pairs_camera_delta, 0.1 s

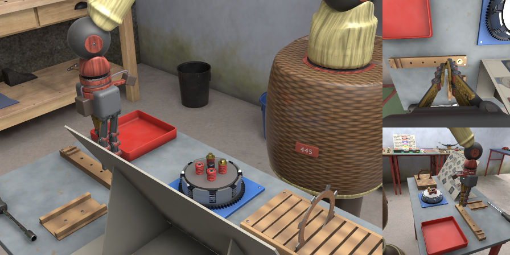R -186 68 1015, 4 87 49, 71 32 -63, 6. Camera 620, -3 -87 -49

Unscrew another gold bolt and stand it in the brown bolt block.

position x=+0 y=+15 z=+8 rotation rx=-0.3 ry=+0.0 rz=+0.3 grip=-6
